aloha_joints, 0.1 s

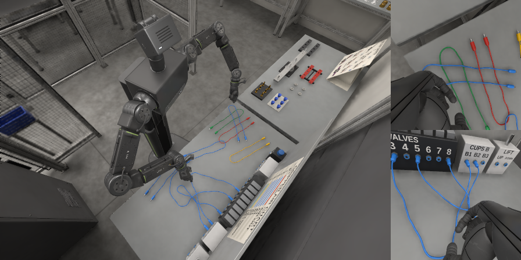R joints 24 68 -72 129 12 -69 135, 359 -239 97, 12 42 -90, 62 -74 -26, 10, tips 14 24 90, 15 55 91, 6 37 63, -8 34 56, -18 33 50. L joints 41 87 -85 102 127 -31 64, 369 343 136, 10 -93 -36, -29 -37 88, 10, tips 15 -23 90, 14 -56 92, 5 -37 62, -8 -34 55, -18 -33 50. Torso joints 933. Base. Camera 483 -466 1160, -21 42 -89, 88 48 2
[0.723, 1.522, -1.486, 1.777, 2.209, -0.545, 1.110, 0.13, 0.015, -0.023, 0.090, 0.014, -0.056, 0.092, 0.005, -0.037, 0.062, -0.008, -0.034, 0.055, -0.018, -0.033, 0.050, 0.415, 1.186, -1.257, 2.254, 0.214, -1.199, 2.365, 0.12, 0.014, 0.024, 0.090, 0.015, 0.055, 0.091, 0.006, 0.037, 0.063, -0.008, 0.034, 0.056, -0.018, 0.033, 0.050, 0.933, 0.000, 0.000, 0.000]

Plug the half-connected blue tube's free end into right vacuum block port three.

[0.724, 1.521, -1.486, 1.777, 2.205, -0.545, 1.114, 0.13, 0.015, -0.023, 0.090, 0.014, -0.055, 0.091, 0.005, -0.037, 0.062, -0.008, -0.034, 0.055, -0.018, -0.033, 0.050, 0.249, 1.261, -1.371, 2.294, -0.207, -1.062, 2.341, 0.12, 0.014, 0.023, 0.091, 0.015, 0.055, 0.091, 0.006, 0.037, 0.063, -0.008, 0.034, 0.055, -0.017, 0.033, 0.050, 0.933, 0.000, 0.000, 0.000]
